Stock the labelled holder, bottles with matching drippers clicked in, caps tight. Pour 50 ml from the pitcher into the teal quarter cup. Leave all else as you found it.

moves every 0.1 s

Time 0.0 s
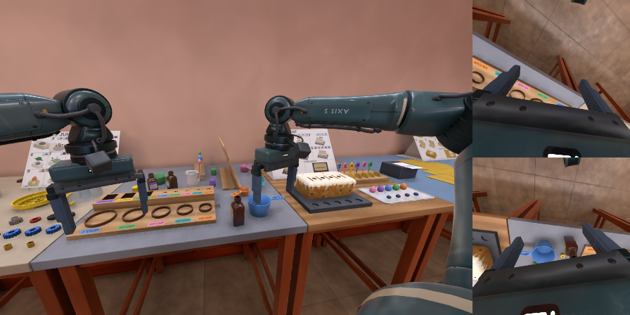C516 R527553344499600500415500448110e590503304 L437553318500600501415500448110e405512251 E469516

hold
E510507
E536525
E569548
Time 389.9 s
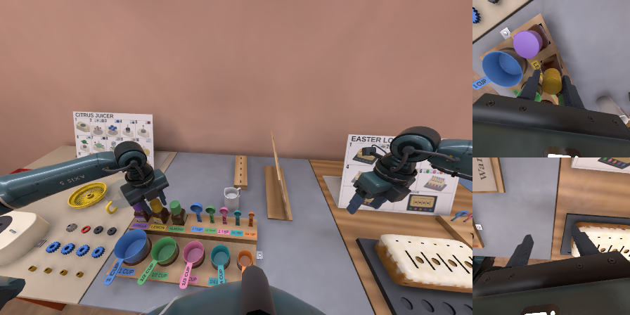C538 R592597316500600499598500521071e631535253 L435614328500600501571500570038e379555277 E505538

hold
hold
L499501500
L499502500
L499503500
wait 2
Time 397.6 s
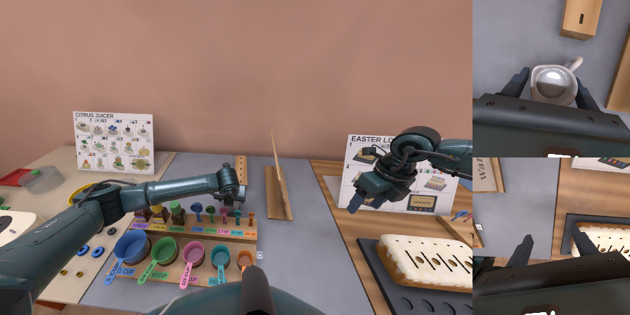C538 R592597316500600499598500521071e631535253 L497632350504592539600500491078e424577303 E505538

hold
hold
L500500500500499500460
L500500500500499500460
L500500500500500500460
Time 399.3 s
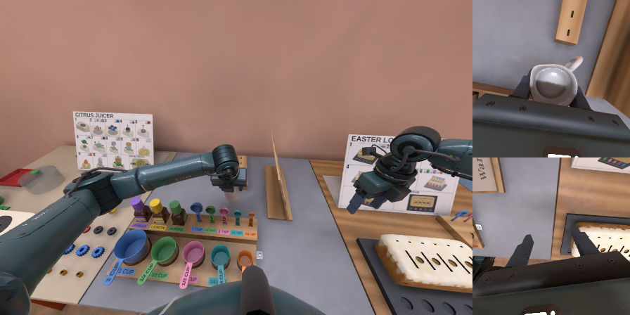C538 R592597316500600499598500521071e631535253 L498610348507593536600495495055e422570306 E505538

L505453483495496494500
L505458474494495493500
L505466464494495492500
L505477456494494492500
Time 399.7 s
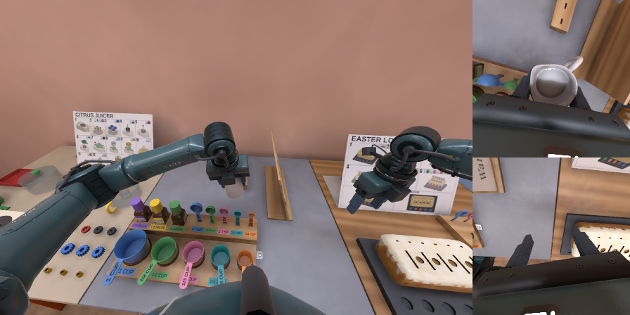C538 R592597316500600499598500521071e631535253 L500594335515595529599484503055e421565307 E505538

L505490451494494492500
L505502449494494492500
L504511449494495491500
L503518451495495491500
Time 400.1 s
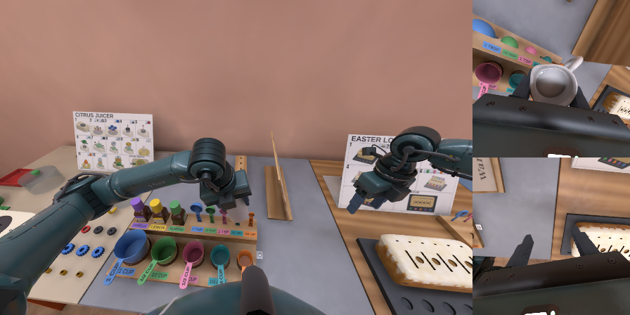C538 R592597316500600499598500521071e631535253 L501596314524594523595472512055e418571304 E505538

L502523453495495492500
L502527458496496493500
L502529464497497494500e490521482
L501529472498497496500
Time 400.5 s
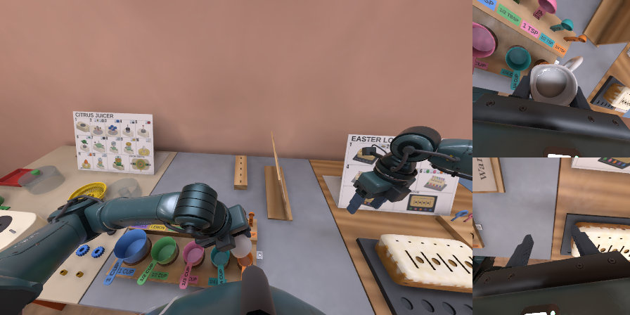C538 R592597316500600499598500521071e631535253 L502607297532593520591464519055e414581296 E505538

L500526481498498497500
L500521488
L500515494499500498500
L500509498
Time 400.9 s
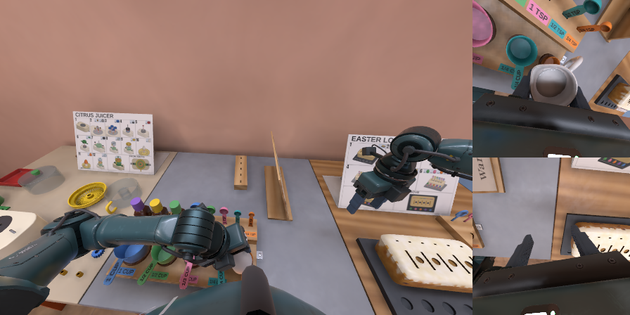C538 R592597316500600499598500521071e631535253 L502616293535592519590462521055e411587291 E505538

L500504499
hold
hold
hold
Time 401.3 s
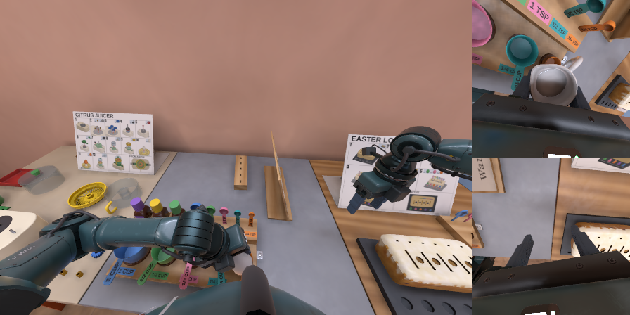C538 R592597316500600499598500521071e631535253 L502617293535592519590462521055e411587290 E505538

hold
hold
hold
hold
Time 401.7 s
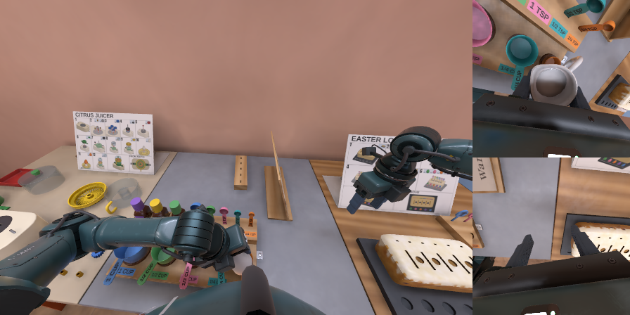C538 R592597316500600499598500521071e631535253 L502617293535592519590462521055e411587290 E505538

hold
L501500500499499497500
L501501499497499494500
L500501499497500493500
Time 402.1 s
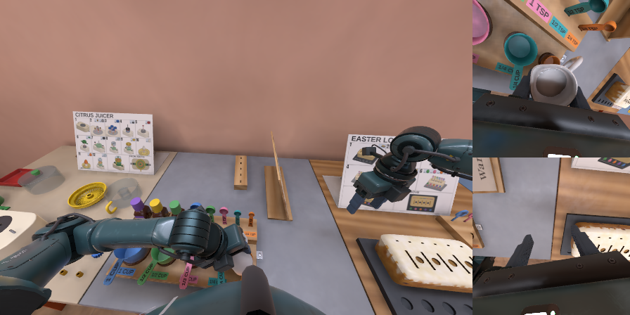C538 R592597316500600499598500521071e631535253 L503617293540590517587457523055e409587288 E505538

L501500498497500493500
L502501498495500491500
L503502498494500488500
L503502499494500486500
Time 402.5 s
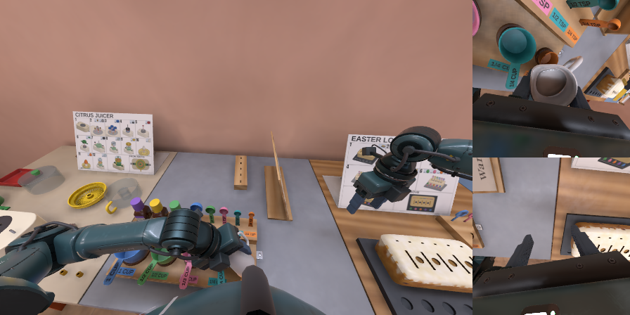C538 R592597316500600499598500521071e631535253 L504618292553584510580447526055e402587283 E505538

L502500499494500486500
L501500499495500488500
L501500499496499491500
L501500499497500494500
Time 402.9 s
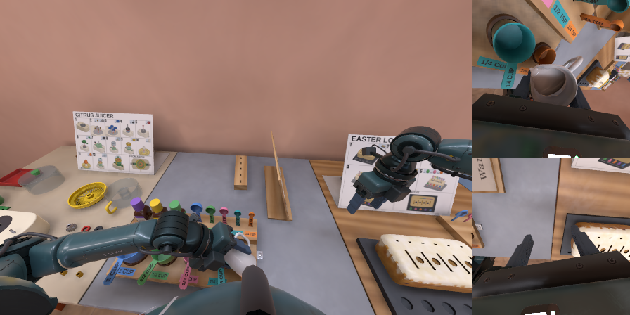C538 R592597316500600499598500521071e631535253 L504618292566575505571437531055e395586276 E505538

L500499500498500496500
L500499500499500497500
L500499500499500497500
L500499500499500497500
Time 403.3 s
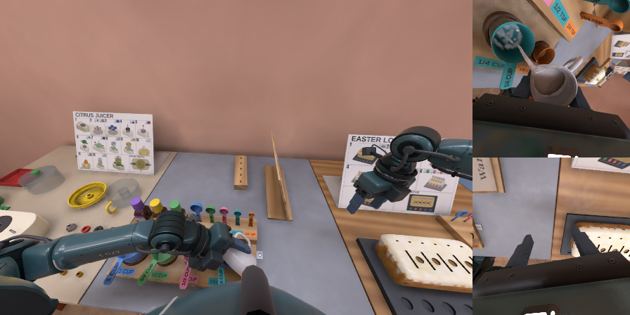C538 R592597316500600499598500521071e631535253 L505618292569572503568434532055e393586275 E505538

L500500500499500498500e497496500
hold
L500499500499500499500
hold
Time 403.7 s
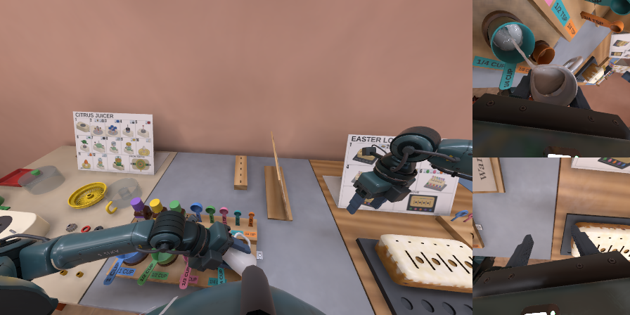C538 R592598316500600499598500521071e631535253 L505618292570571502567433533055e392585274 E505538

hold
L500499500500500499500
hold
L500499500500500499500
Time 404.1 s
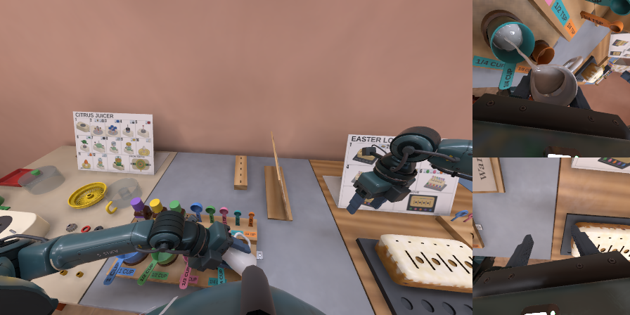C538 R592598316500600499598500521071e631535253 L505618292571570502566433533055e392585274 E505538

L500500500499500499500
hold
L500499500500500499500
hold
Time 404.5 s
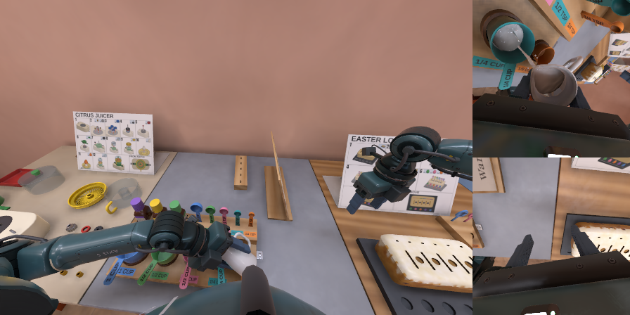C538 R592598316500600499598500521071e631535253 L505618292572570502565432533055e392585274 E505538

hold
hold
hold
hold
